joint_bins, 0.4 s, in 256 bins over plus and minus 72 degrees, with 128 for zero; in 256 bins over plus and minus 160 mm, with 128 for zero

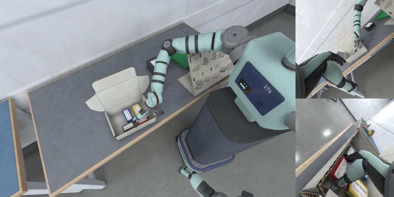R joints 66 47 -89 90 45 -53 87, 541 -162 18, 1 -5 -100, 98 22 0, 75, tips 13 -4 105, 17 84 106, 4 82 106. L joints 127 85 -142 119 -3 20 84, 437 218 262, 12 -23 -97, -46 85 -26, 68, tips 13 1 104, 17 -79 105, 3 -79 105. Torso joints 281. Base. Camera 562 214 842, -10 -53 -84, -96 26 -5

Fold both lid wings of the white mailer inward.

138 138 131 143 143 118 126 248 128 126 127 128 131 127 128 130 128 128 128 128 128 128 128 128 216 128 128 128 128 128 128 128 128 128 128 128 128 128
